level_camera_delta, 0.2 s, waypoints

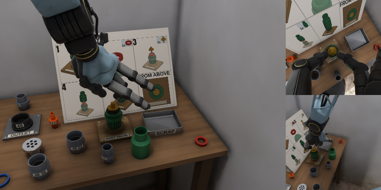R -98 388 599, 18 90 40, 95 -5 -31, 23, tips 0 -26 175, 30 123 159, 0 20 177, -30 123 158. Camera 548, 0 55 84, 100 0 0

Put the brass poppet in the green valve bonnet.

R500500500500500500482t500509497i500494505m500487495r500495504
